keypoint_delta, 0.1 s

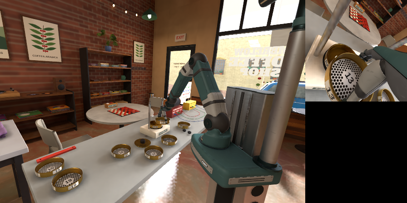R 102 415 1105, 0 100 0, -38 0 92, 96, tips 16 -23 117, 22 112 120, 4 110 124. Base. Camera 550, 1 22 97, 100 -4 0

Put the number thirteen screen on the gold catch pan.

R459502532505499503496499499t497513504i498473506m502481502 B500500500
